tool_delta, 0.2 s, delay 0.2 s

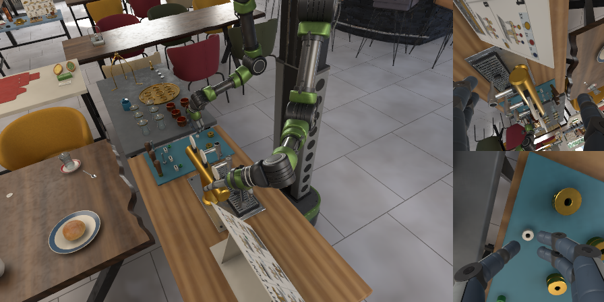R -254 961 1303, 0 100 0, 79 -1 -61, 21, tips 0 -20 146, 12 19 147, -12 18 147. L -52 710 614, -37 84 40, -93 -35 -11, 126, tips 0 75 146, 12 -74 147, -12 -74 147. Base. Camera 1003, -5 66 75, 100 8 0

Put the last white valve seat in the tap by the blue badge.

R498498512500500500501t500500500i500500500m500500500 L500500500t500500499i500500500m500499500 B500500500
